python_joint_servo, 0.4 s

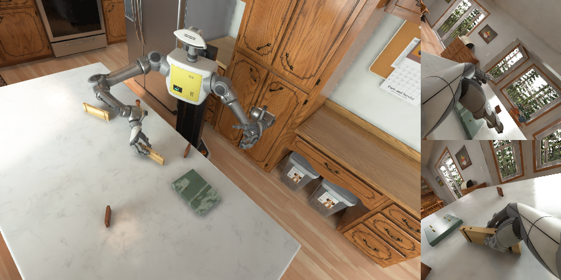R joints 60 48 -54 107 -135 41 -79, 633 38 965, 7 81 -58, 100 -5 4, 12, tips 17 39 134, 26 69 136, 6 66 134, -11 64 132. L joints 4 47 47 135 77 -63 88, 501 457 1209, 56 -83 -4, -83 -55 -6, 104, tips 9 10 133, 25 -112 135, 7 -113 135, -11 -113 131. Torso joints 656. Base. Camera 1307 472 1959, -67 -12 -73, -36 92 18
right.servo_j([1.050, 0.834, -0.949, 1.870, -2.364, 0.717, -1.387])
right.gripper.move(0.012)
right.move_thumb(0.017, 0.039, 0.134)
right.move_index(0.026, 0.069, 0.136)
right.move_middle(0.006, 0.066, 0.134)
right.move_ring(-0.011, 0.064, 0.132)
left.servo_j([0.074, 0.826, 0.814, 2.350, 1.347, -1.093, 1.528])
left.gripper.move(0.104)
left.move_thumb(0.009, 0.010, 0.133)
left.move_index(0.025, -0.112, 0.135)
left.move_middle(0.007, -0.113, 0.135)
left.move_ring(-0.011, -0.113, 0.131)
torso.move(0.656)
base.move(0.000, 0.000, 0.000)

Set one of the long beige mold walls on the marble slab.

right.servo_j([1.060, 0.837, -0.946, 1.872, -2.352, 0.724, -1.388])
right.gripper.move(0.000)
right.move_thumb(0.020, 0.053, 0.130)
right.move_index(0.026, 0.064, 0.134)
right.move_middle(0.006, 0.061, 0.132)
right.move_ring(-0.012, 0.061, 0.131)
